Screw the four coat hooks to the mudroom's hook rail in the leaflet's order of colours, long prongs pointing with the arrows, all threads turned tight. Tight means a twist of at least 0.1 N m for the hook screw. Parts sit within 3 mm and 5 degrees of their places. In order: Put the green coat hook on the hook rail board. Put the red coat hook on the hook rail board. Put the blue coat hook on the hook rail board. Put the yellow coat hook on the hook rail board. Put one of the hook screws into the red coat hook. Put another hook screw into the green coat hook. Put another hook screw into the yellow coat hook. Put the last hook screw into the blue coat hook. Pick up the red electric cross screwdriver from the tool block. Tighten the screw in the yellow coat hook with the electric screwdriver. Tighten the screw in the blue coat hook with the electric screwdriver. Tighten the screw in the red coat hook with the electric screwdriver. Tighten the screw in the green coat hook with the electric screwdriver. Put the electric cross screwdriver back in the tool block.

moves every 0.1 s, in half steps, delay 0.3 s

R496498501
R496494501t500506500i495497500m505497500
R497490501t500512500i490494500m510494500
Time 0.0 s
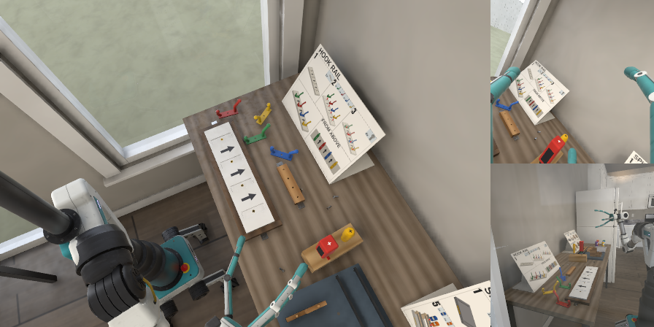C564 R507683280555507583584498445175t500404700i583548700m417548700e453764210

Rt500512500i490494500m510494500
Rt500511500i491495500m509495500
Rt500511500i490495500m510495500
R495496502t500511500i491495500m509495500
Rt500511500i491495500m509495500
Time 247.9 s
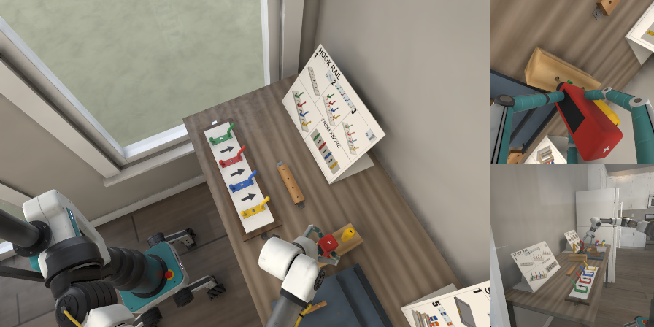C564 R541754301546586522574449543039t500479698i521515698m474516699e467694205

hold
R496496501t500515496i456484481m544479481
Rt500505499i484495496m517495496
Rt500499500i501500500m500501500
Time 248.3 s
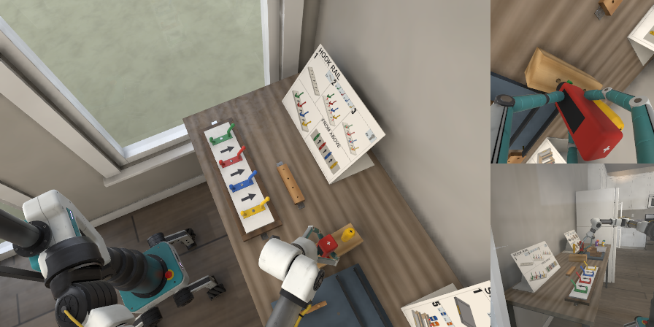C564 R541756301546586523574448543039t500479698i521515698m474516699e467694205

Ri501501500m500502500
Rt500499500i501501500m500502500
R497496501t500498500i501501500m499501500
Rt500492500i504503500m496503500
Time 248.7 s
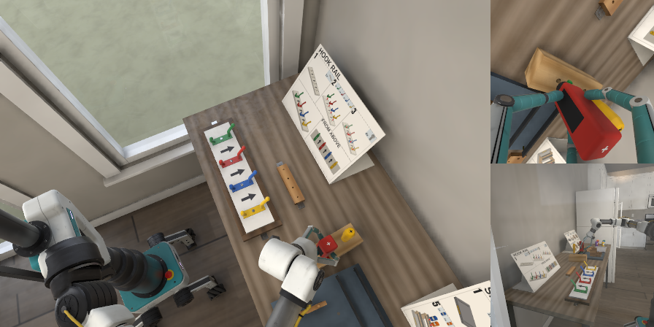C564 R541756301546586523574448543043t500477699i523515699m472516699e467694205

Rt500485500i512506500m490506499
Rt500486501m491505500
Rt500491501i506502501m496502500
Ri502500501m501499501
Rm503499500
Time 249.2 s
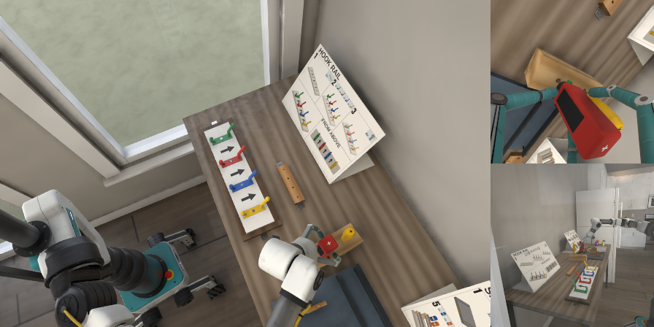C564 R541756301547586523574448543064t500465699i532520699m464521699e467694205

R496494501m502499500
R489482496
R479464493
R469446487
R463432485
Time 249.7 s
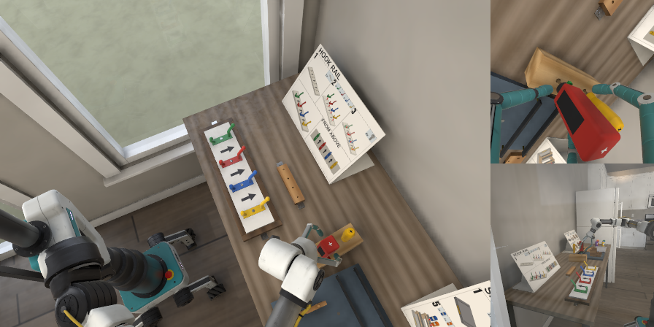C564 R541756301546586522574449543070t500459700i536521700m464521699e467694205

R459424483
R459418483e480484480
R463412485
R467404486
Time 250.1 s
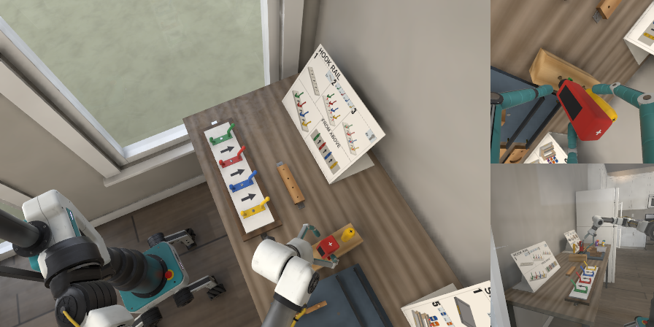C564 R536747299547585523574448543070t500459700i536521700m464521699e464693202

R469402487
R470402489
R476414491
R479430493
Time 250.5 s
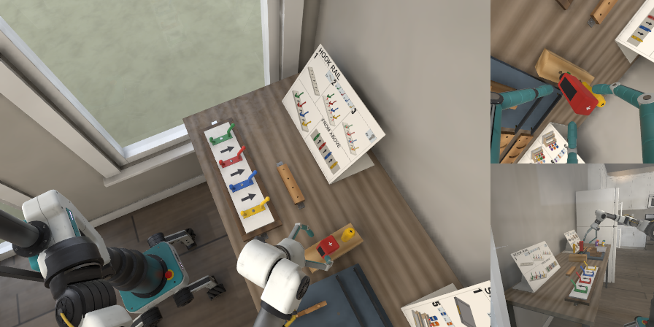C564 R530731296547585523574448543070t500459700i536521700m464521699e462689200

R486456497500500500500
hold
hold
hold
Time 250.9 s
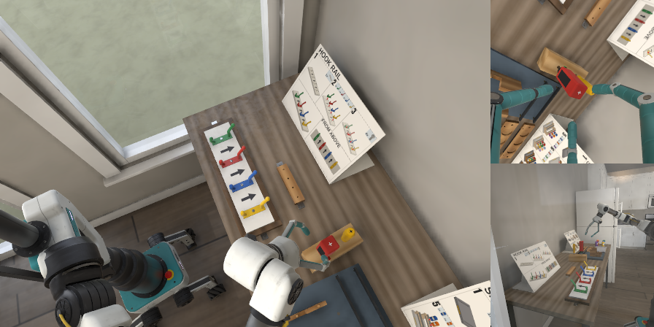C564 R526718294547585523574448543070t500459700i536521700m464521699e462687200

hold
hold
hold
hold
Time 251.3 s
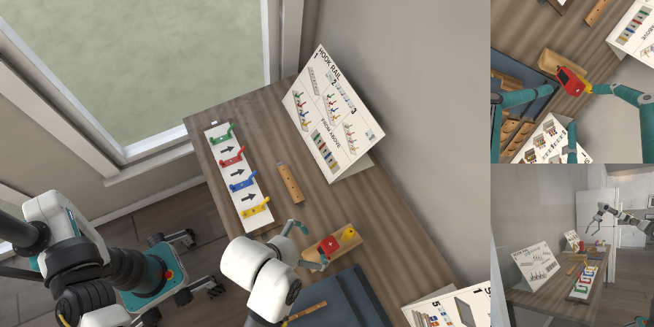C564 R526716294546586523574448543070t500459700i536521700m464521699e462686201

hold
hold
hold
hold
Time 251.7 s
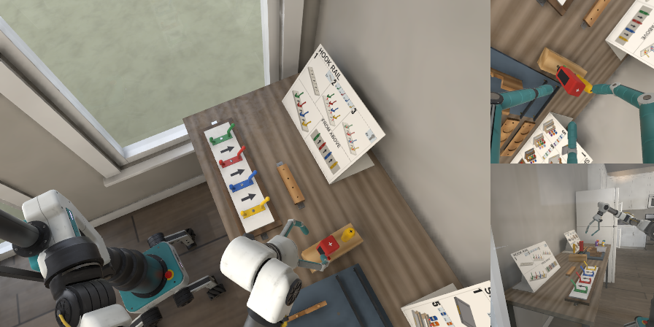C564 R526716294547586523574448543070t500459700i536521700m464521699e462686201

hold
hold
hold
hold
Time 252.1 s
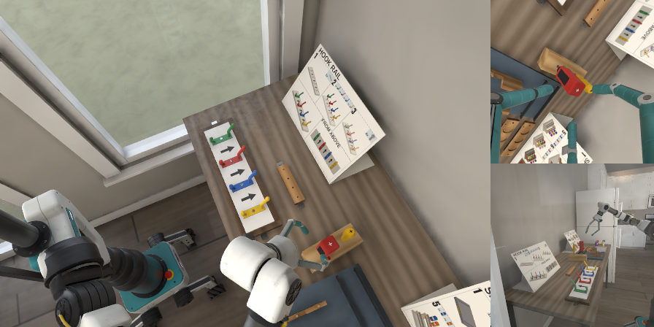C564 R526716294547586523574448543070t500459700i536521700m464521699e462686201

done
